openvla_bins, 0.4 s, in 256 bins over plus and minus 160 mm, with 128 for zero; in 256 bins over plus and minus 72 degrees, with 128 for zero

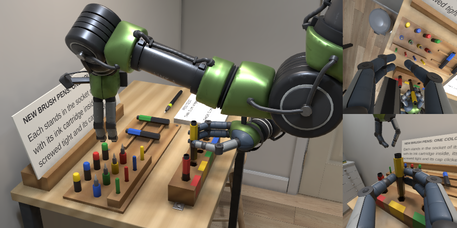R 58 60 912, -98 9 -16, -18 -46 87, 14, tips 0 -15 145, 12 16 146, -12 15 146. L -127 34 811, -1 88 47, -1 -47 88, 18, tips 0 18 146, 12 -17 147, -12 -17 147. Base. Camera 585, 1 -88 -47

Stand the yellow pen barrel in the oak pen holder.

128 129 128 128 128 128 1 128 128 128 128 128 128 128 128 128 128 128 128 128 128 128 37 128 128 128 128 128 128 128 128 128 128 128 128
